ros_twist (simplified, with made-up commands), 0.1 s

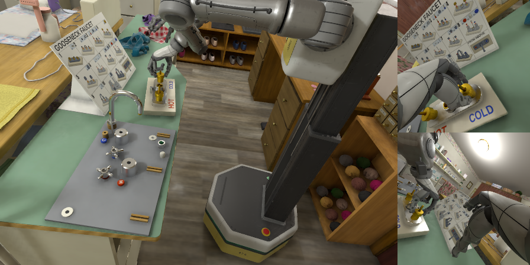R 698 -210 1031, 27 55 -79, 35 70 62, 104, tips 9 -10 133, 25 112 135, 6 113 135, -11 113 131. L 630 -33 923, 0 1 -100, -93 -37 0, 31, tips 15 -28 134, 25 -75 135, 7 -75 135, -11 -44 70. Base. Camera 266 935 1479, 11 -75 -66, -96 -25 12

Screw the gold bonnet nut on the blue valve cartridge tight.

right_twist: {linear: {x: 0.000, y: 0.000, z: 0.000}, angular: {x: 0.00, y: 0.00, z: 0.00}}
right_gripper: {position: 0.104}
right_thumb: {thumb_x: 0.000, thumb_y: 0.000, thumb_z: 0.000}
right_index: {index_x: 0.000, index_y: 0.000, index_z: 0.000}
right_middle: {middle_x: 0.000, middle_y: 0.000, middle_z: 0.000}
right_ring: {ring_x: 0.000, ring_y: 0.000, ring_z: 0.000}
left_twist: {linear: {x: -0.001, y: -0.007, z: -0.001}, angular: {x: 0.01, y: -0.01, z: -1.52}}
left_gripper: {position: 0.015}
left_thumb: {thumb_x: 0.000, thumb_y: 0.000, thumb_z: 0.000}
left_index: {index_x: 0.000, index_y: 0.000, index_z: 0.000}
left_middle: {middle_x: 0.000, middle_y: 0.000, middle_z: 0.000}
left_ring: {ring_x: 0.000, ring_y: 0.000, ring_z: -0.013}
cmd_vel: {linear: {x: 0.000, y: 0.000}, angular: {z: 0.00}}
